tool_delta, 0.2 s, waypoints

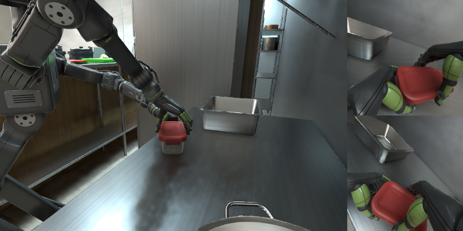R 1 271 701, 1 100 5, 100 -2 2, 96, tips 15 -11 123, 20 102 125, 4 99 125, -13 99 122, -28 106 101. L -3 313 750, 3 58 -81, -100 0 -3, 71, tips 15 -4 125, 23 -91 125, 6 -90 125, -10 -43 56, -22 -42 51. Camera 1235, 0 30 96, 100 -1 0

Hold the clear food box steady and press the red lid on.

R499499502501502500485t502547502i500478504m501487500r501495501l500500500 L501500500500499500486t501488500i499505500m500504499r500500500l501501501
